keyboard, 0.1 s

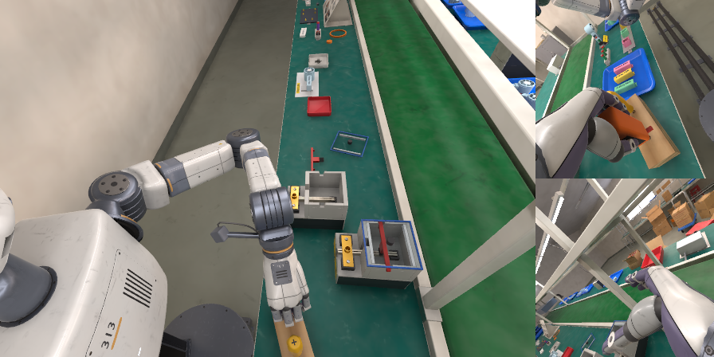R 139 387 -14, 11 16 98, 99 -7 -10, 96, tips 15 -12 123, 21 106 124, 4 106 125, -13 107 122, -28 104 102. L -45 590 156, -2 100 1, -14 -1 99, 36, tips 15 -22 124, 21 -73 126, 4 -72 125, -12 -71 120, -28 -69 109. Camera 774, -9 76 64, 99 12 0

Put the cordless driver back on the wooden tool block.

L> f1 x13 thumb 0 16 5 index 0 -10 2 middle 0 -4 1 ring 0 -4 1
